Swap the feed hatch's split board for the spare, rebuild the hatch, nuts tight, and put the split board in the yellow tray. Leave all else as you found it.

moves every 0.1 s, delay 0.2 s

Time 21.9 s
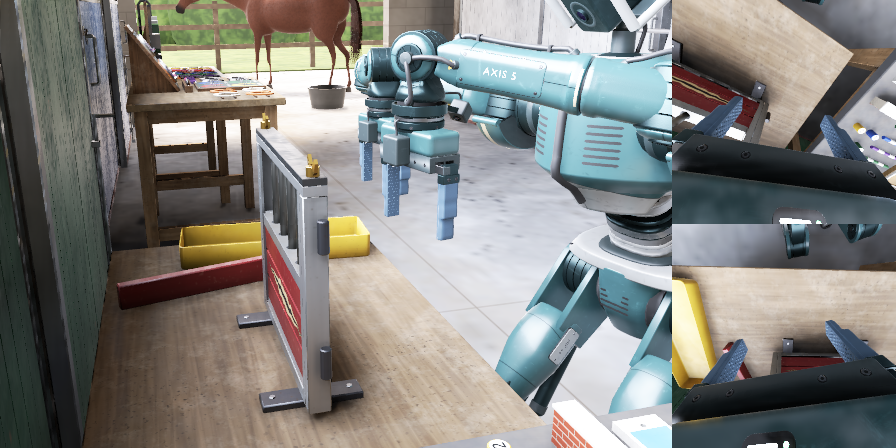C517 R524579557500600500549500413110e524536632 L528570467500600501549501413110e594526432

hold
R500498500 L500498500
R500492500e500492500 L500492500e500492500
R500484500e500484500 L500484500e500484500
R500477500e500478500 L500477500e500478500
R500473500e500476499 L500473500e500476501
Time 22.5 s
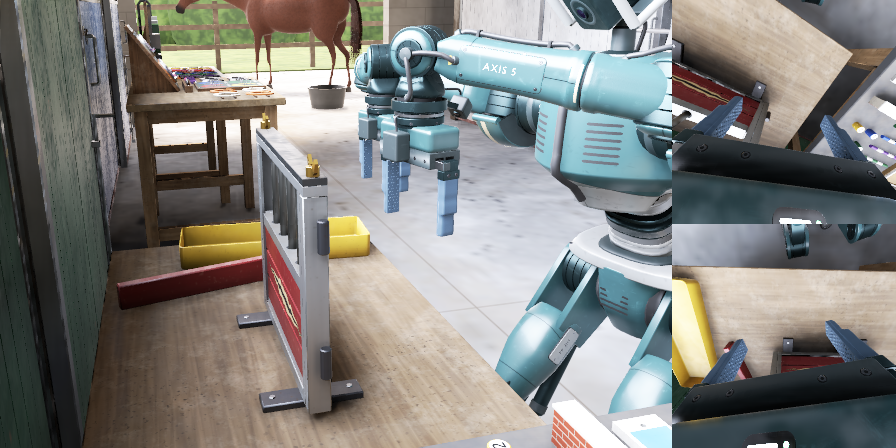C517 R524577557500600500549500413110e524535632 L528568467500600501549501413110e594525432

R500475500e500478499 L500475500e500477501
R500480500e500481500 L500480500e500480500
R500481500e500480500 L500481500e500480500
R500480500e500480500 L500480500e500480500
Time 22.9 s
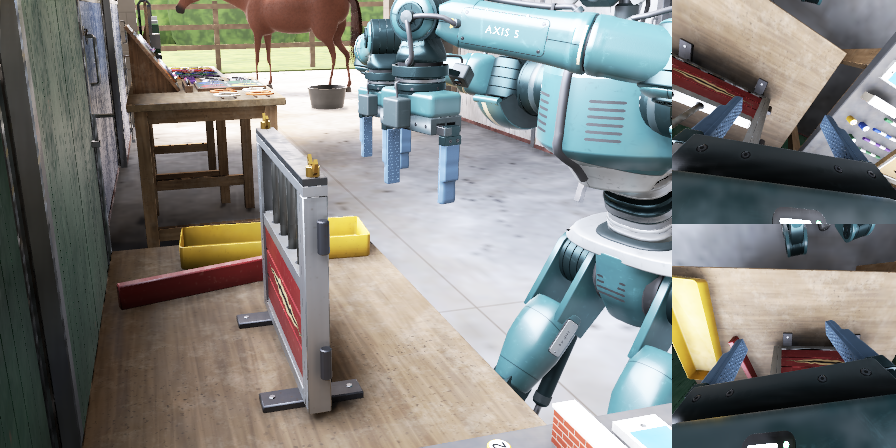C517 R524566557500600500549500413110e524525632 L528558467500600501549501413110e594515433

R500481500e500481500 L500480500e500481500
R500481500e500481500 L500481500e500481500
R500482500e500481500 L500482500e500481499
R500482500e500480500 L500483500e500480499
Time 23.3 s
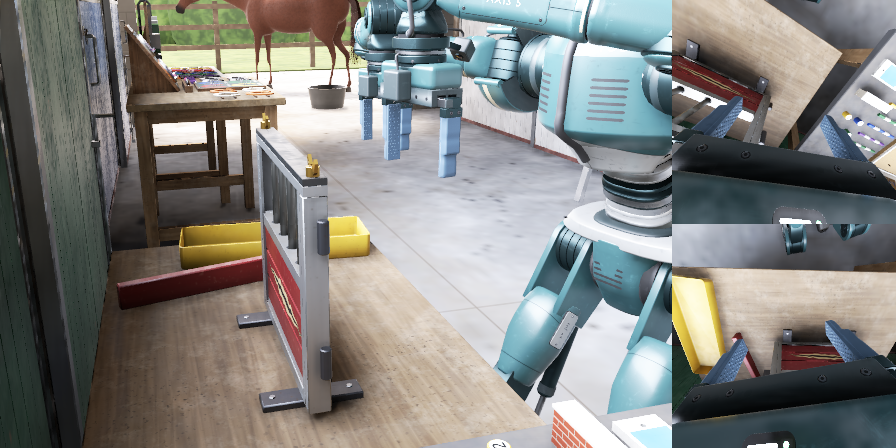C517 R524558557500600500549500413110e524517632 L528549467500600501549501413110e594507433

R500486500e500481501 L500486500e500482499
R500493500e500490501 L500493500
Re500497500
hold
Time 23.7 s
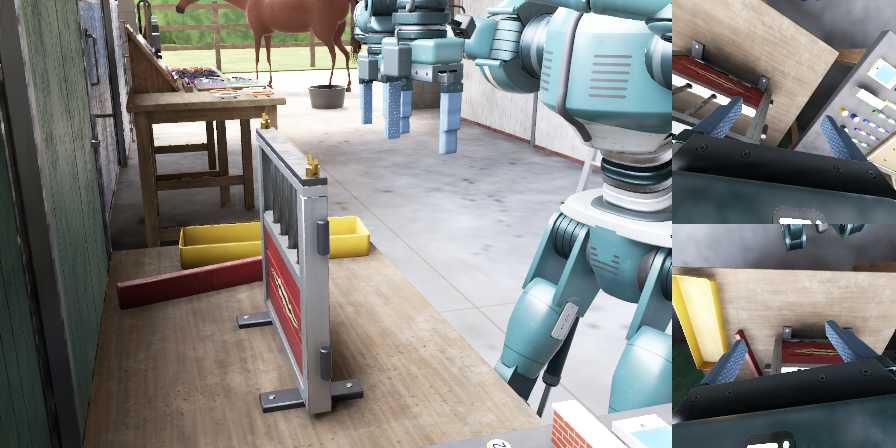C517 R524551557500600501549500413110e524509632 L528543467500600501548501413110e594499432

hold
hold
R500485500500500500479 L509495479500500500479
R500472500500500500460 L517491459500500500460
